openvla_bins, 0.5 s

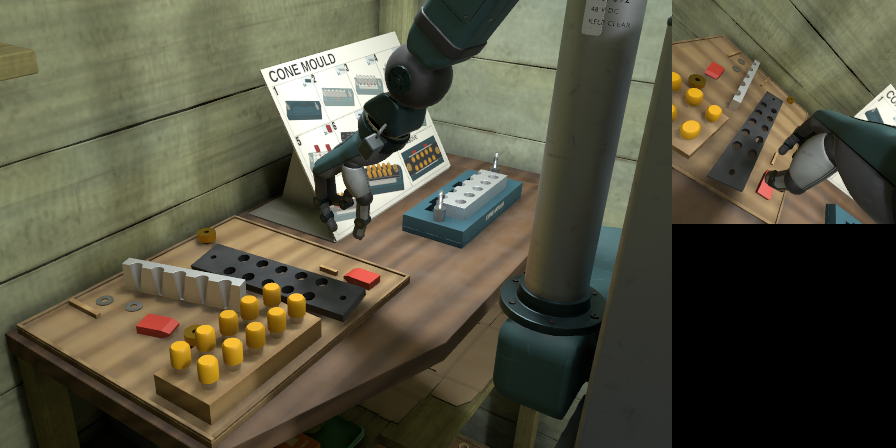R 12 2 899, 7 91 40, -76 -21 61, 17, tips 15 25 125, 15 69 126, 6 43 74. Base. Camera 515, 1 -90 -44

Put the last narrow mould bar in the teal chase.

55 130 128 60 213 155 0 129 141 123 130 114 123 129 128 126 128 128 128
